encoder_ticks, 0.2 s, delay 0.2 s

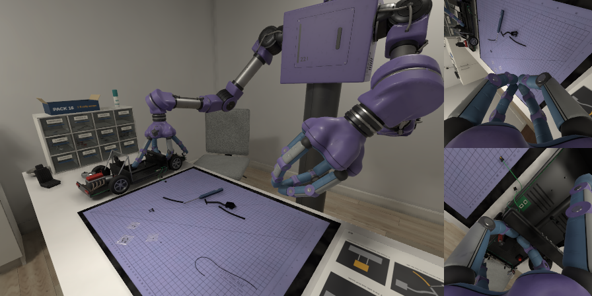R joints 18 33 78 73 -116 123, 581 -508 52, 7 5 -100, 0 -100 -5, 1, tips 0 -10 162, 137 0 166, -1 11 163, -137 0 165. L joints 27 4 83 82 -115 20, 680 119 171, 21 -64 -74, -83 28 -47, 8, tips 0 14 179, 13 0 179, 0 -14 178, -13 0 179. Camera 1080 288 390, -72 -62 -31, -65 76 -3
2256,2420,2937,2883,727,3442,1,0,-10,162,137,0,166,-1,11,163,-137,0,165,2360,2093,2991,2979,736,2270,8,0,14,179,13,0,179,0,-14,178,-13,0,179

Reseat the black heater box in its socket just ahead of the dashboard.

2268,2418,2922,2897,708,3441,0,0,-9,162,141,0,162,0,8,161,-137,0,165,2361,2093,2991,2979,736,2270,8,0,14,179,13,0,179,0,-14,179,-13,0,179
